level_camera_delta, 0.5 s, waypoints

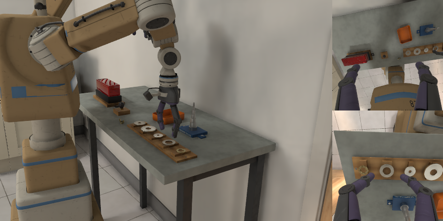R 10 371 953, 0 100 0, -51 0 86, 60, tips 0 -39 146, 0 37 147. L -106 91 1314, 0 100 0, 41 0 -91, 126, tips 0 75 146, 0 -74 147. Base. Camera 437, 0 31 95, 100 -1 0

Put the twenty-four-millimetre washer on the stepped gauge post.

R503526500500499501483t500510500i500491500 L500500500500500500500 B500500500
